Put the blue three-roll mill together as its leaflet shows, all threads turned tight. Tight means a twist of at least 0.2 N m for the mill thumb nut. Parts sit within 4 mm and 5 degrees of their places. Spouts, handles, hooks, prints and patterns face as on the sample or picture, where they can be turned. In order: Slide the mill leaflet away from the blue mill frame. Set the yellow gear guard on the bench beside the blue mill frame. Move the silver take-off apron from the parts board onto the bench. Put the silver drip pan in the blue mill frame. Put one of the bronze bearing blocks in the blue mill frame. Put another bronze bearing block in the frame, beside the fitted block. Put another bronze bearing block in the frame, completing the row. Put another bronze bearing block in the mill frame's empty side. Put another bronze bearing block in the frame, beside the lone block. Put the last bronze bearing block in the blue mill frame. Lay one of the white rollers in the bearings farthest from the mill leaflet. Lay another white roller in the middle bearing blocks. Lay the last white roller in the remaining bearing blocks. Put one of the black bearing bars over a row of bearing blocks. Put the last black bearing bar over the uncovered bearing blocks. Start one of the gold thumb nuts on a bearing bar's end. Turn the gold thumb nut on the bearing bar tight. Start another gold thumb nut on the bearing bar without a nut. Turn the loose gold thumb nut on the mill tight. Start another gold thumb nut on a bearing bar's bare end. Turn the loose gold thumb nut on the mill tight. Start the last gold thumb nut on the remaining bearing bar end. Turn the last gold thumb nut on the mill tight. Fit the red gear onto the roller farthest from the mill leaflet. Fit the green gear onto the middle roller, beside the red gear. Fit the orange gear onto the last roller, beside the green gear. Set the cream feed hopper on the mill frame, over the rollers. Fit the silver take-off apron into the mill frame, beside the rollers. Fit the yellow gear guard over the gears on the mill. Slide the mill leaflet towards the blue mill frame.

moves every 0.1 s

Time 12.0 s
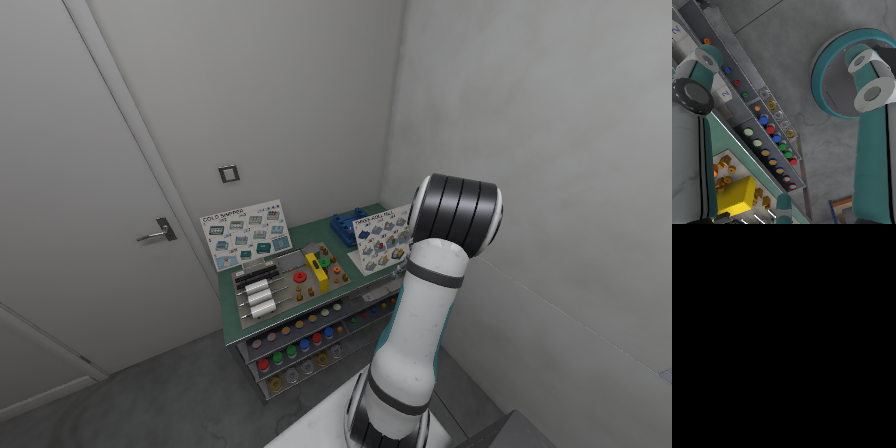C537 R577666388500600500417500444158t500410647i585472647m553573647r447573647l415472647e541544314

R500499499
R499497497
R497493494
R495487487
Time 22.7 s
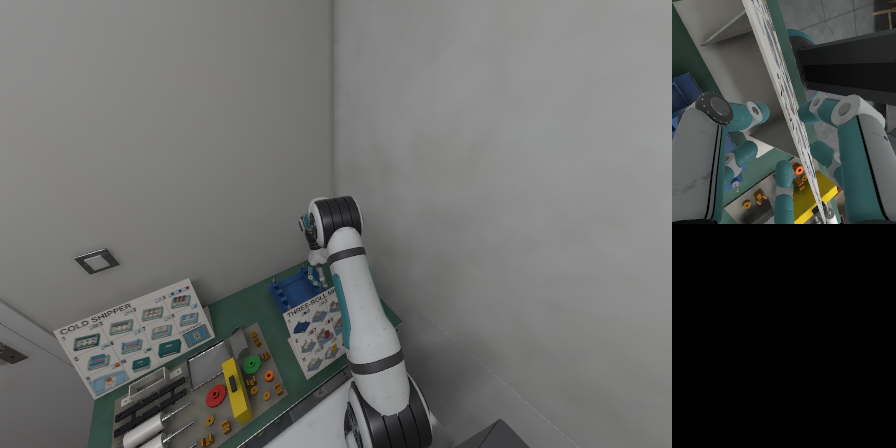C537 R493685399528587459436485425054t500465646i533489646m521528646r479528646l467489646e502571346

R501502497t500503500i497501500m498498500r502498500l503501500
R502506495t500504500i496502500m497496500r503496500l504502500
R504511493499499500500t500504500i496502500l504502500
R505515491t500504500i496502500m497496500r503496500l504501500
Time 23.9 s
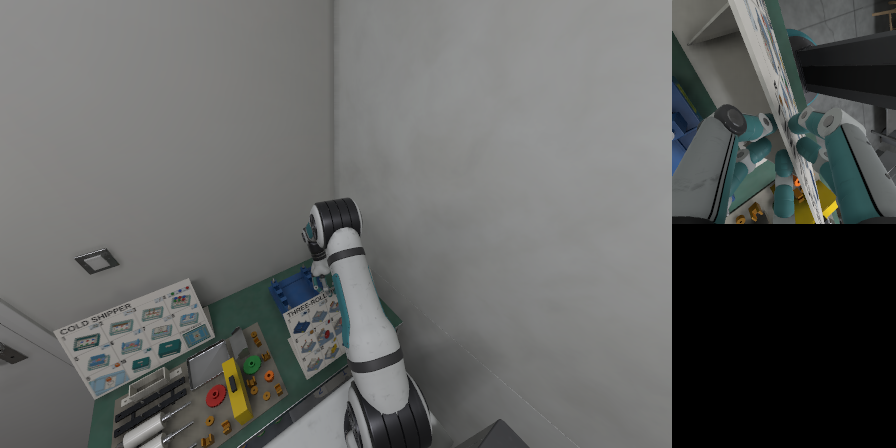C537 R495695394528587459437484424025t500479646i519494647m512516647r488516647l481494647e502573348

Rt500504500i495502500m497496500r503496500l505501500
Rt500504500i495502500m497496500r503496500l505501500
Rt500504501i495502500m497495500r503495500l505502500
Rt500504500i499500499m500499499r503495499l505502499
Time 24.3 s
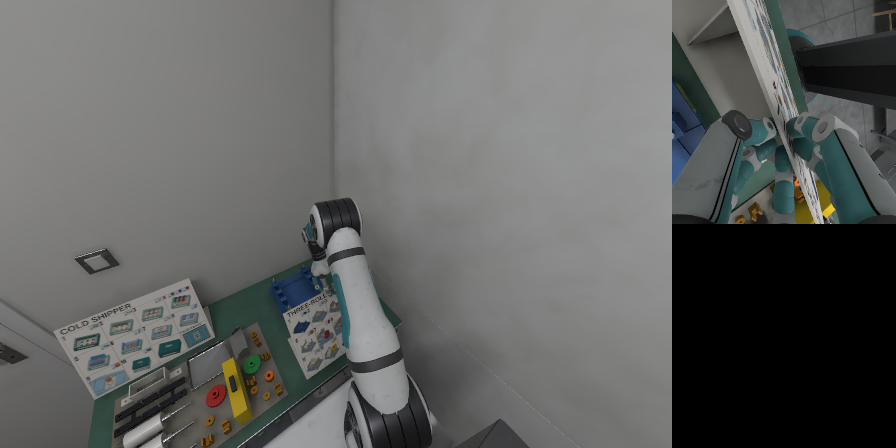C537 R495695394528587459437484424015t500483647i515495648m509512648r491511647l486495647e502573348

R501500498t500505500m500500499r504495499l506502499
R502500497500499500500t500506499r504495499
R503499494500498500500t500505500l505502500
R504499491500497500500t500506500r504494501l505502500
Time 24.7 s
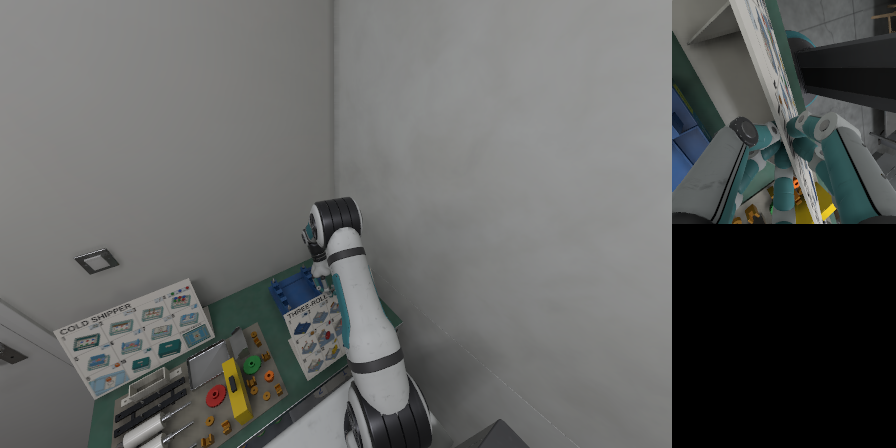C537 R496695392529587459438484423010t500488647i516495647m510513647r493509648l490496648e502572347

R505499490501496500500t500506499r505494501l507503501
R505499489500495500500t500507499l507503501
R505499489500495500500t500506497i495501498m496496498r506491495l510503496
R505499490500496500500t500511493i487504493m492489493r511484487l516505487
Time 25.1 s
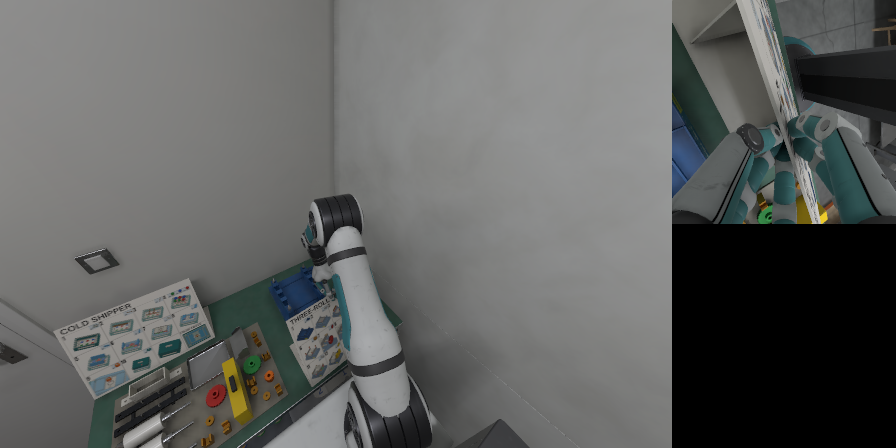C537 R498695388532587462444485419008t500490648i516495647m510512647r495508651l491497651e502569345

R504499489500496500500t500516489i480506488m487483488r515478481l523507480
R504499491500497500500t500516489i480506487m487483487r516478480l524508480
R503498494500498500500m488485488l523507482
R502499496500498500500r515479482
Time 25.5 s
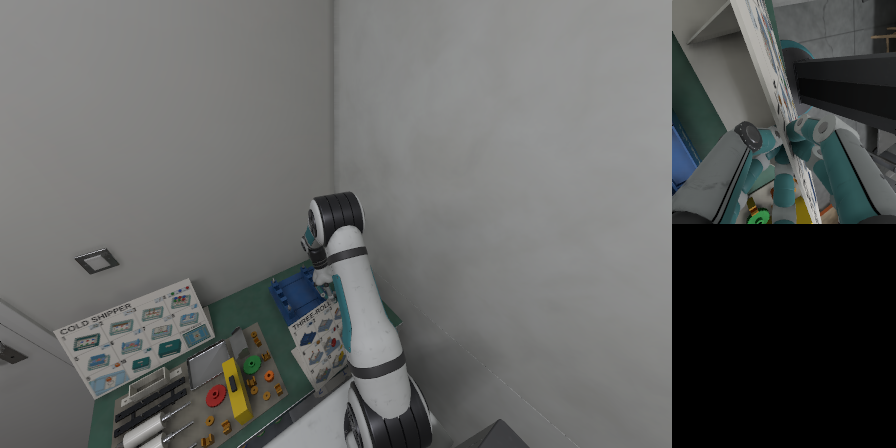C537 R499695385533587463447485416003t500492646i513497645m508510645r495507649l492498648e502566343

R501499498t500506494i490502493m493492492r509488488l513504489
Rt500488500i504498499m502505499r497504496l494498497
Rt500478502i514494501m508513501r488516498l482494499
Rt500482501i516494502m509515502r488517499l481494500
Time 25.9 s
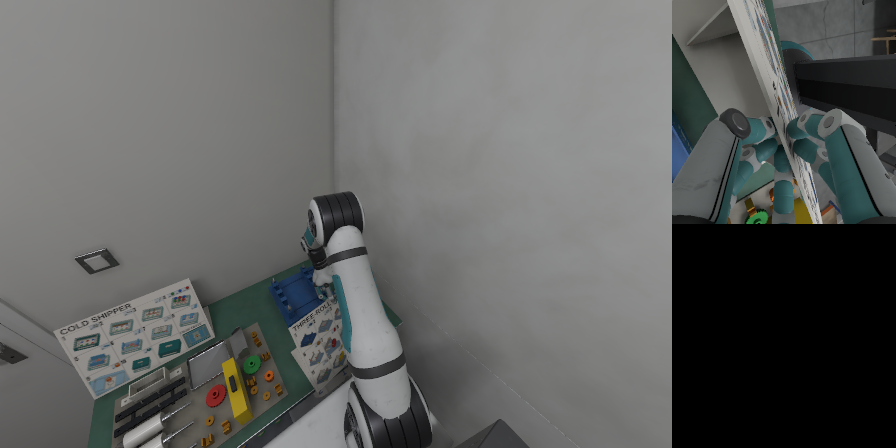C537 R500695385533587464448485416024t500477647i520494645m512516645r489513646l483494646e502566342

R501499499t500487500m508512502r489517500
Rt500496499i506498501m504506501
Rt500498500r498504500
Rr500500501
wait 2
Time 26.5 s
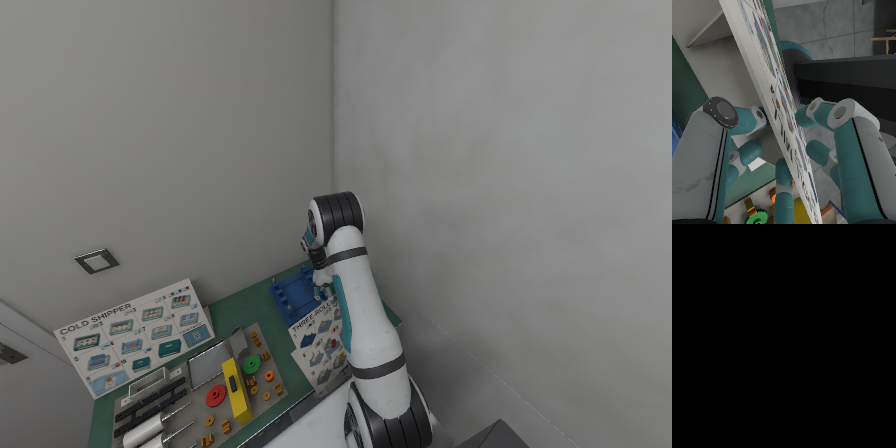C537 R500695385534587464448485416045t500470647i529491646m518525646r482525647l471490647e502566342

hold
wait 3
R500497500
R499494501
R497490503
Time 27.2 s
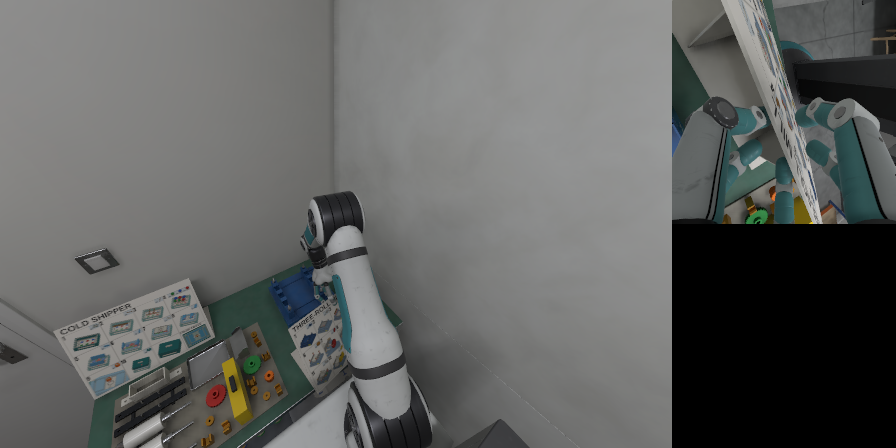C537 R499694386533587464448485416045t500470647i529491646m518525646r482525647l471490647e502566342

R496487504
R496486505
R496486505
R497489504
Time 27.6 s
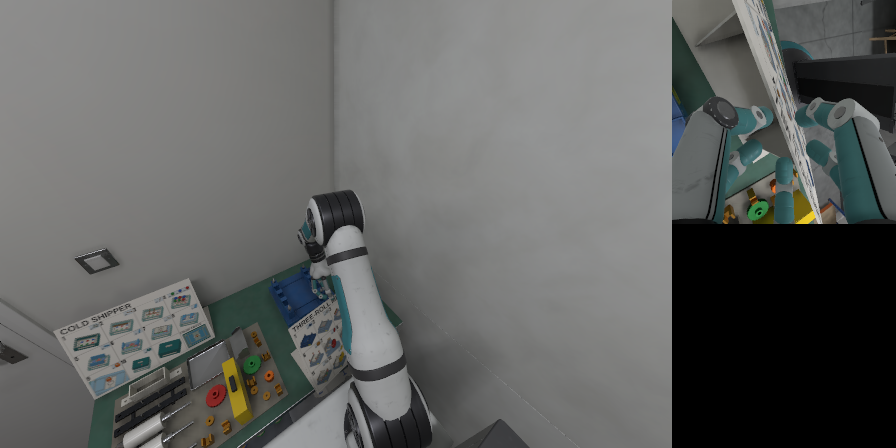C537 R497688388533587464448485416045t500470647i529491646m518525646r482525647l471490647e502564341

R499494502
R500497500
hold
hold
hold
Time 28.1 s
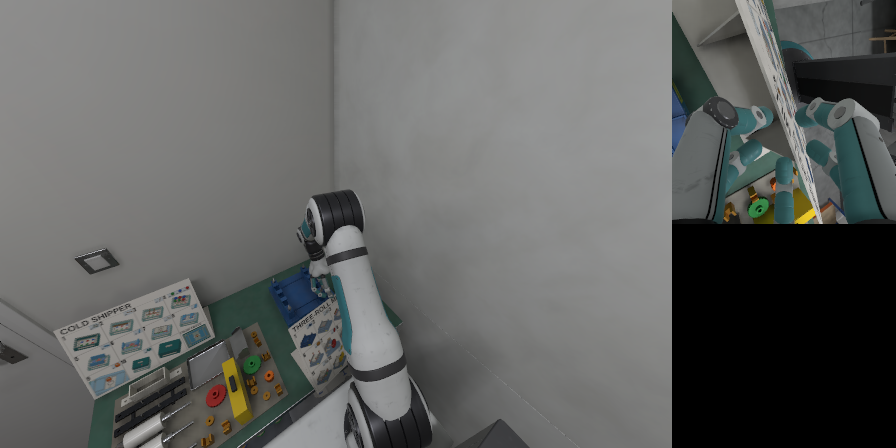C537 R496687388534587464448485416045t500470647i529491646m518525646r482525647l471490647e502564340

R497498496t500496500i504499500m502503500r498503500l496499500
R491497491502501501500t500493500i507498500m504506500r496506500l493498500
R481496483504503502500r496505500
R472494476505504502500t500496500
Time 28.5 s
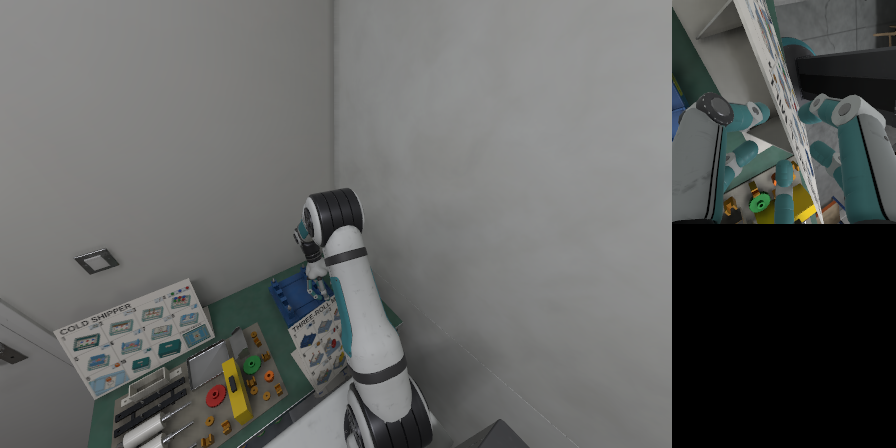C537 R492686384531588465446487417056t500464647i534489646m521529646r479529647l466489647e501561337

R466493472505505502500
R462493469506505503500
R461494468507505503500
R461495467506506503500
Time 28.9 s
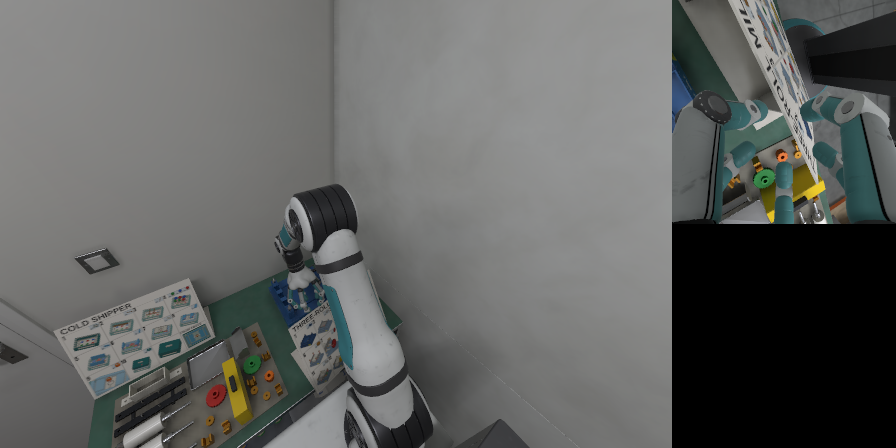C537 R475684372526592472441493420059t500463647i536489646m522530646r478530647l465488647e496554327

R461497467506506504500
R461498468506505504500
R461498468506505504500
R461499468506506504500
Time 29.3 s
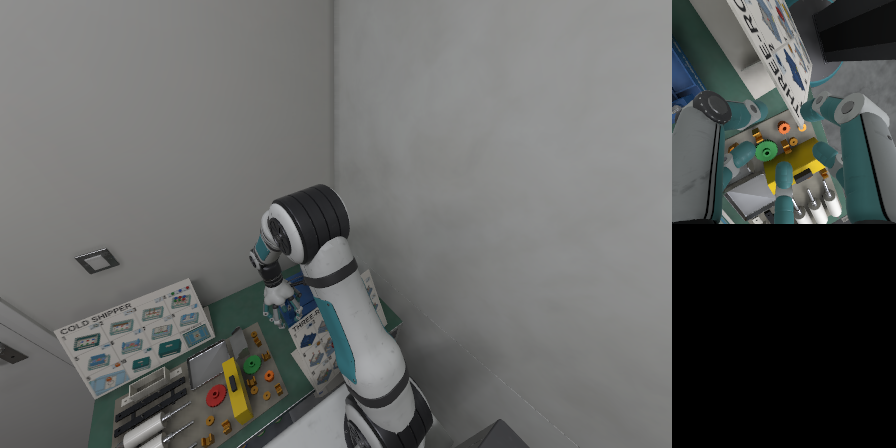C537 R457683357519596480434497425059t500463647i536489646m522531646r478530647l464488647e492550316

R462499468506506504500
R462500467505505505500
R463502469506505505500
R465506471506505505500
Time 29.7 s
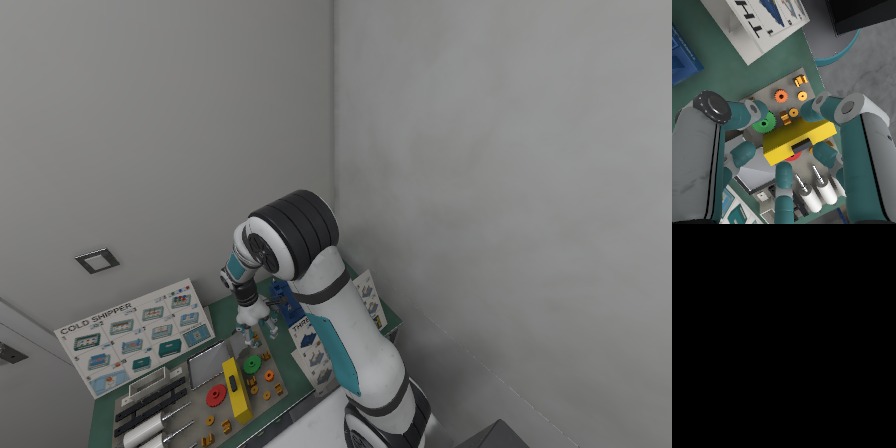C537 R441683345513598486429500429059t500463647i536489646m522531646r478530647l464488647e488548308

R468516473505505505500
R472526476505505505500
R475534479506505505500
R477538480506505505500
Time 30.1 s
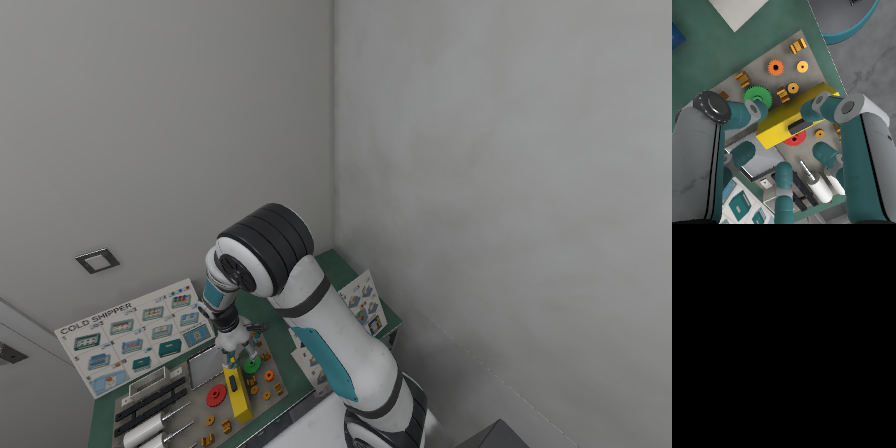C537 R425695333505600496423501436059t500463647i536489646m522531646r478530647l464488647e478553305

R478540480506504506500
R479539480506504506500
R480536482505504505500
R483531484505504505500
